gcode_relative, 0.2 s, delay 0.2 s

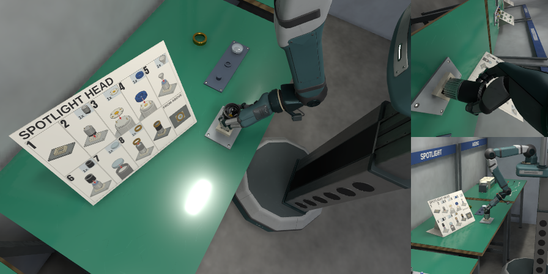R 386 148 109, 64 -23 -73, 35 94 0, 56, tips 15 11 125, 24 82 126, 6 82 125. Camera 345 534 757, 11 -39 -92, -89 -45 8

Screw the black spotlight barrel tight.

G91 G1 X0.0 Y0.4 Z0.1 A0.1 B-0.4 C0.1 S56.0
